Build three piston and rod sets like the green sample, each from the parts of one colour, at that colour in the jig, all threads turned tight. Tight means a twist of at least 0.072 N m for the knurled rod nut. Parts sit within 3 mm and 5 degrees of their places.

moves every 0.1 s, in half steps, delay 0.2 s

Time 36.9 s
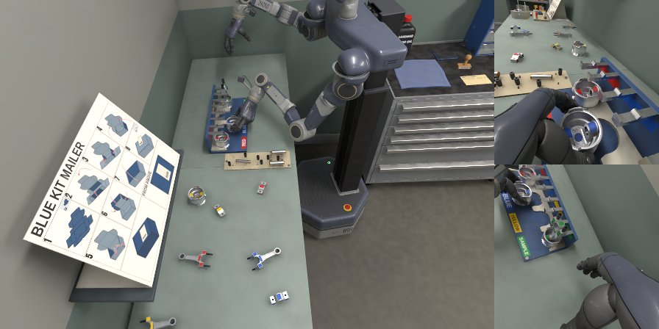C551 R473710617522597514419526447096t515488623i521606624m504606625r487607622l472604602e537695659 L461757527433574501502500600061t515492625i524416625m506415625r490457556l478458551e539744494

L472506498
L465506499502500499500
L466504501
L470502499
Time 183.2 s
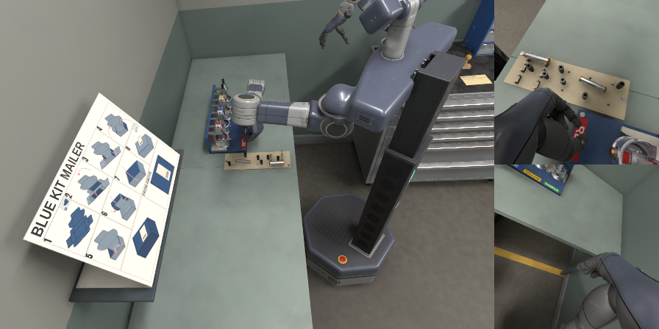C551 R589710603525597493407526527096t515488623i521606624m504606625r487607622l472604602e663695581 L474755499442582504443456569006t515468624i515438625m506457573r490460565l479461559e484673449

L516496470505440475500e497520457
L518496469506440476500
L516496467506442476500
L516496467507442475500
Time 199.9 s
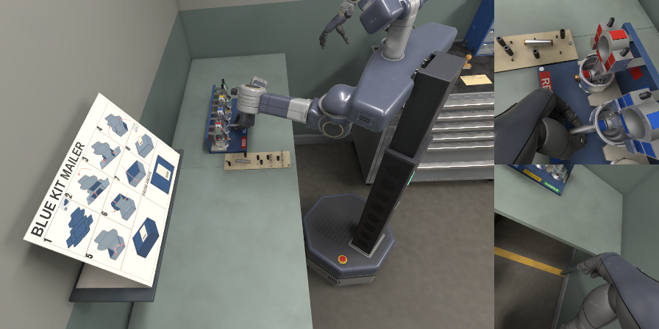C551 R590710603525597493407526527096t515488623i521606624m504606625r487607622l472604602e663695581 L462760527446574539499453588002t514465624i516441625m506455562r490457556l478458551e488675466

L490500498
hold
L497500497
hold
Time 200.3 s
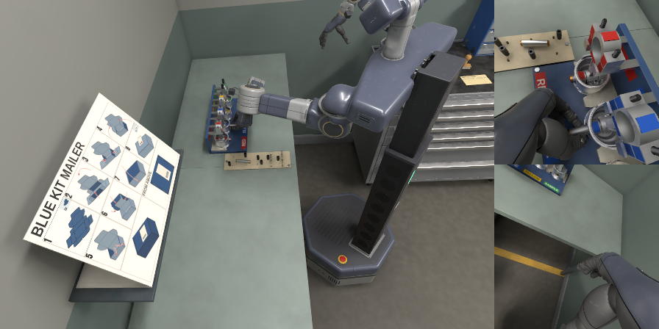C551 R590710603525597493407526527096t515488623i521606624m504606625r487607622l472604602e663695581 L460760527445574538498453588002t514465624i516441625m506455562r490457556l478458551e488675466

hold
Lt502489497i502511497
Lt500497499i500503499
Lt500501500i500499500
Lt500502500i500498500
Lt500503500i500497500
Lt501505500i500495500m500500501r500500501
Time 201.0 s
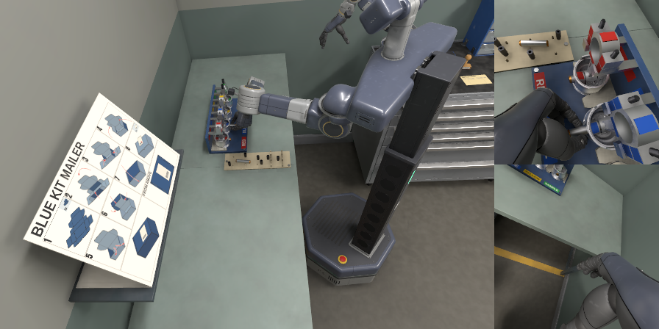C551 R590710603525597493407526527096t515488623i521606624m504606625r487607622l472604602e663695581 L459760527445574538498453588004t514466625i516439625m506455562r490457556l478458551e488675465

Lt501505500m500500502r500501502l500501501
Li500498500m500502507r500502506l501502505
L506498498i499500500m500500506r500501504l500502504
L521498497i499500500m500500503r500501506l501502504
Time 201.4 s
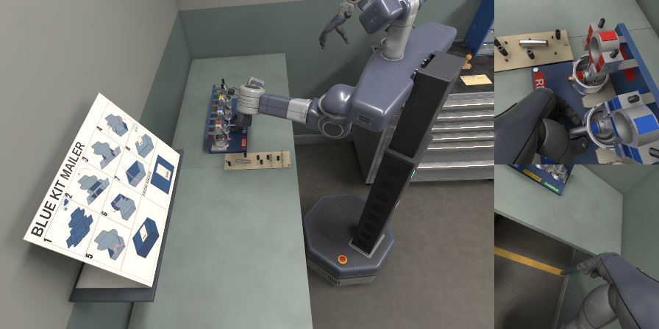C551 R589710603525597493407526527096t515488623i521606624m504606625r487607622l472604602e663695581 L459760527445574538498453588012t515471625i516435625m506455564r490458557l478459551e488676465

L536498498m500502504r500501505l501501505e504492507
L535496504m500502504l501500504
L528492510m500500505r500500502
L510488515m500500502r500500501
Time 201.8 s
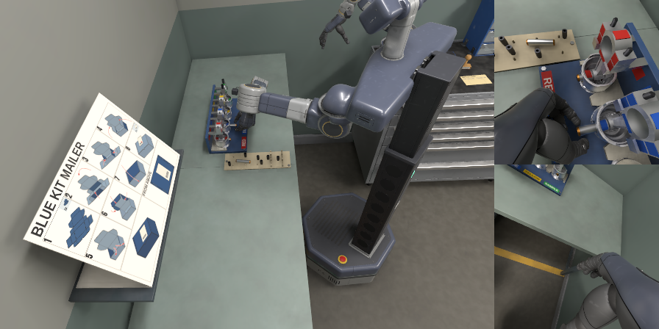C551 R589710603525597493407526527096t515488623i521606624m504606625r487607622l472604602e663695581 L464760527445574539498453588012t515472625i515434625m507457570r490460564l479462558e488675466

L493488514m500499502
L481492509
L474498501
L476500497
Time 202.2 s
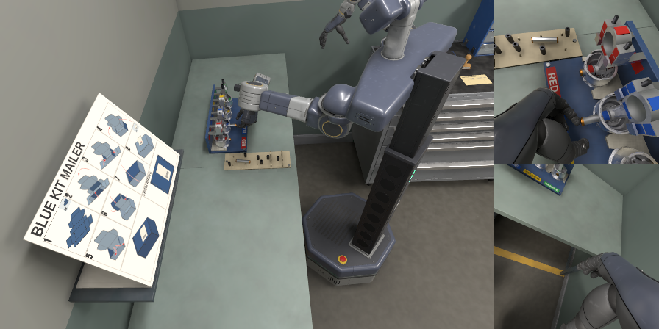C551 R590710603525597493407526527096t515488623i521606624m504606625r487607622l472604602e663695581 L466758530445574538498453588012t515472625i515434625m507457573r490460566l479461559e489674469

L482500497
L490498498
hold
hold
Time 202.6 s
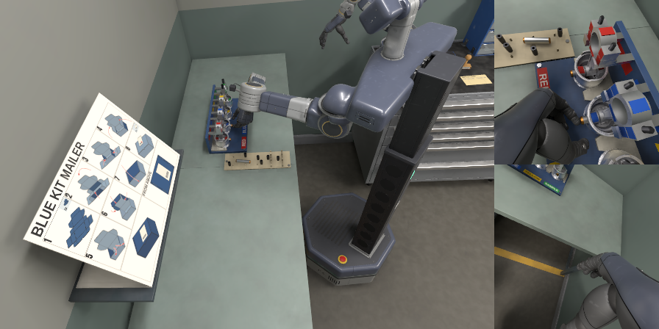C551 R589710603525597493407526527096t515488623i521606624m504606625r487607622l472604602e663695581 L461758531445574538498453588012t515472625i515434625m507457574r490460566l479461559e489675468

L506498498t500498500
L526494496t501496499i501502500
L547488493502494499500t501491497i501508498m500500498r500500498l500500499e505484509
L554486480500472494500t500497499i500502499m499500500r500499500l500500501e505490509
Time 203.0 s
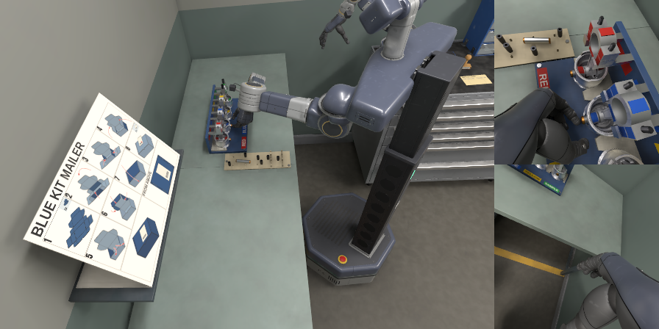C551 R589710603525597493407526527096t515488623i521606624m504606625r487607622l472604602e663695581 L462758531445574538498453588011t515472625i515434625m507457574r490460566l479461559e489675468

L549490468501452489500t501494499i501506499m500500498r500500499l500500499e502504506
L542496463501442486500t501490498i502508498m500500497r500500497l500500497
L538498461500438484500t501488496i502511496r500500497l501500497
L535498461500438484500t499508502i498494502m500500502r500500502l500500502
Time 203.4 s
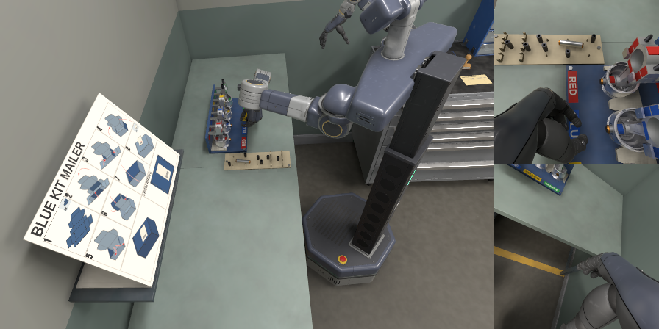C551 R590710603525597493407526527096t515488623i521606624m504606625r487607622l472604602e663695581 L473756525442577525474453584002t516465623i516440624m506457573r490460565l479461559e489673469

L534496460500438484500i498490503m500500502r500500502l500500502e494510487
L534496460501440486500m500500502r500500502
L532496461501440486500m500500502r500500501l500500501
L530498461501438483500
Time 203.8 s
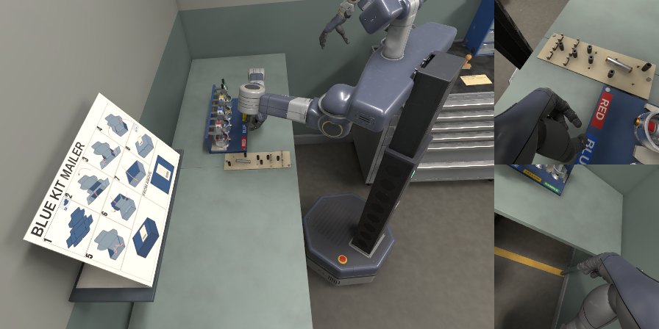C551 R589710603525597493407526527096t515488623i521606624m504606625r487607622l472604602e663695581 L481755516446584497433459562006t515468624i515438625m507457573r490460565l478461559e488676467

L524498461501438483500e485516455
L520498459501440486500e486510451
L517496459501440486500e487512440
L513498457500438484500e489516435
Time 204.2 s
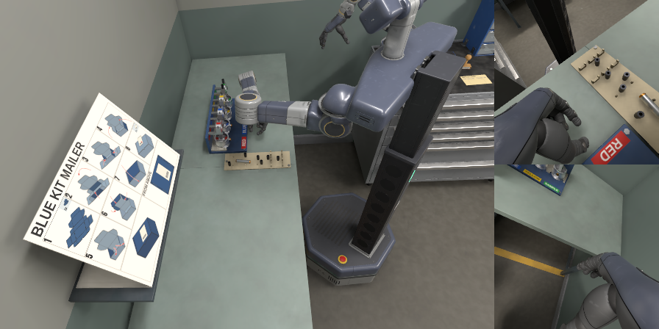C551 R589710603525597493407526527096t515488623i521606624m504606625r487607622l472604602e663695581 L487755507463590476408468524010t515471625i515436625m507457575r490460566l478461560e485680458

L508498458500438484500e492520433
L503498458501440486500e497518423
L497498457501440486500e501514419
L492500457500438484500e505514421
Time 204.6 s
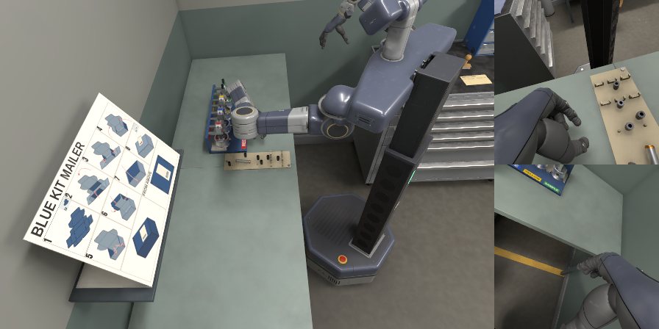C551 R589710603525597493407526527096t515488623i521606624m504606625r487607622l472604602e663695582 L491755498487592464405479479010t515471625i515436625m507457575r490460566l478461560e483683444

L486500457500438484500e509520423
L476498457501440486500e514516424
L465500457501440486500e519518428
L446500454500440484500e521518436
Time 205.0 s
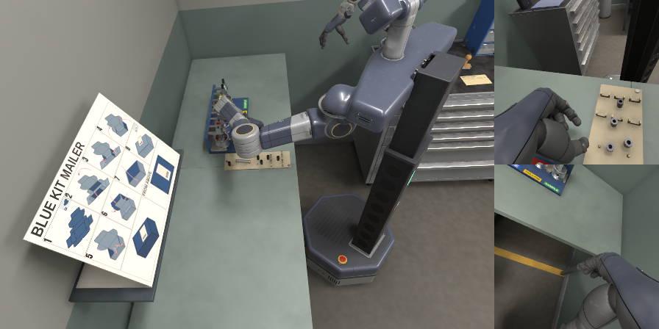C551 R589710603525597493407526527096t515488623i521606624m504606625r487607622l472604602e663695581 L489754489515592465423489438010t515471625i515436625m507457575r490460566l478461560e484686426

L426500455501440486500e519516452
L406502460501444486500e508516482
L397502465501450489500e500518506
L425514472499464493500e499518508
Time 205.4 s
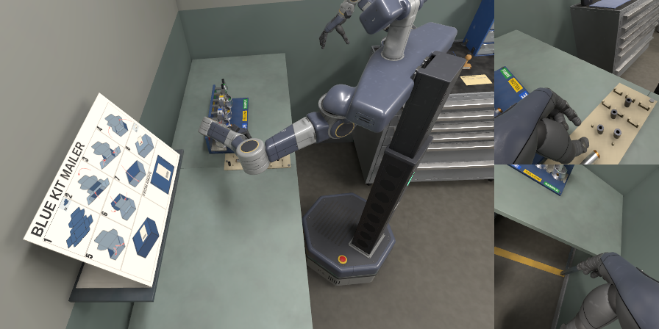C551 R589710603525597493407526527096t515488623i521606624m504606625r487607622l472604602e663695581 L476754480539589478458496409010t515471625i515436625m507457575r490460566l478461560e488690412

L463524482499480496500e501516507
L489516491499492498500
L500504497500498500500
hold
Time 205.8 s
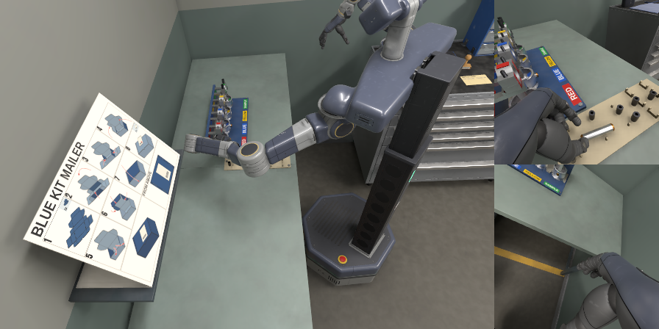C551 R589710603525597493407526527096t515488623i521606624m504606625r487607622l472604602e663695582 L462758476549587488480498402010t515471625i515436625m507457575r490460566l478461560e488693412

L502498499
hold
hold
hold
L503498500
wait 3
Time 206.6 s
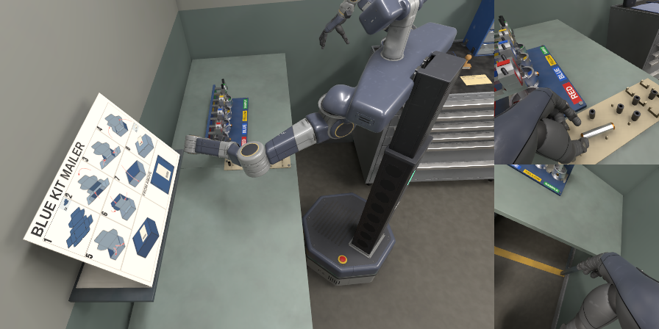C551 R589710603525597493407526527096t515488623i521606624m504606625r487607622l472604602e663695582 L462758476549587488480498402010t515471625i515436625m507457575r490460566l478461560e488694412

L511514498
L523532496
L526538493
L522534494
L513520497
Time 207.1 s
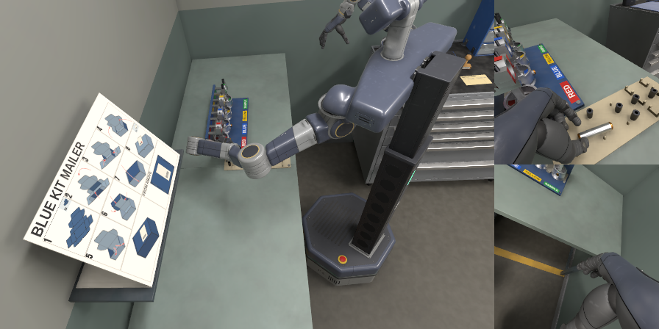C551 R589710603525597493407526527096t515488623i521606624m504606625r487607622l472604602e663695581 L465761475549587488480498402010t515471625i515436625m507457575r490460566l478461560e489696411

L506506498
hold
hold
Li499499501
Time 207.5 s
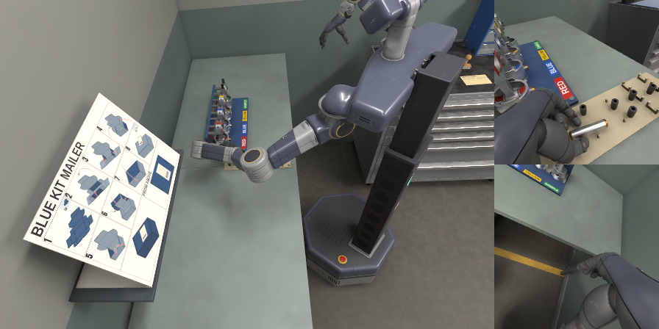C551 R589710603525597493407526527096t515488623i521606624m504606625r487607622l472604602e663695581 L467765475548587489480498402009t516471624i516437625m507457575r490460566l478461560e490698410

L503508497t499500500
L503508497500498500500i499498501
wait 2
Lt499494500i500504500
Li500505500
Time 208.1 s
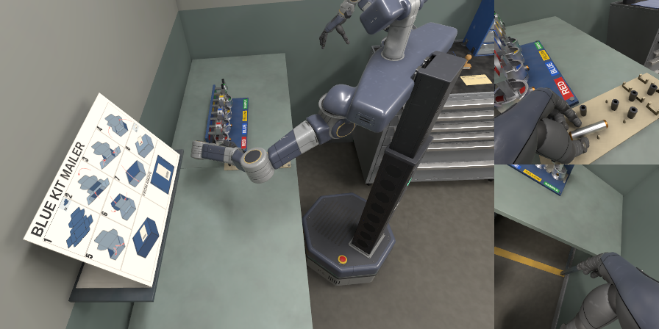C551 R590710603525597493407526527096t515488623i521606624m504606625r487607622l472604602e663695582 L467765475549587490481499402009t515471625i515437625m507457575r490460566l478461560e491698409

hold
Lt500494500i501506500
Lt500496499i501504499
Lt500490497i501509497m500500498r500500498l501500498
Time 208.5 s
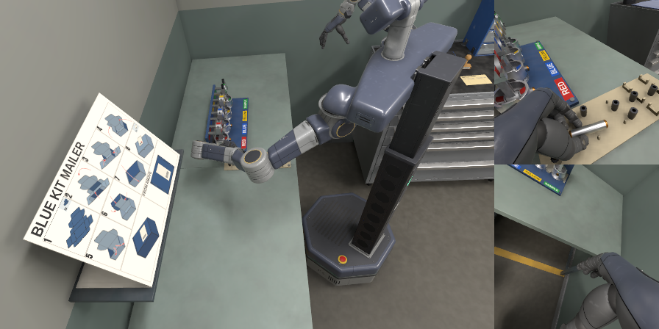C551 R590710603525597493407526527096t515488623i521606624m504606625r487607622l472604602e663695582 L467765475549587490481499402004t516467625i515440626m507457575r490460566l478461560e491698409

Lt500484494i502515494m500500497r500500497
Lt500483494i502516494m500500497l501500497
Li503517494m500500497r500500497l501500497
Lm500500497r500500497
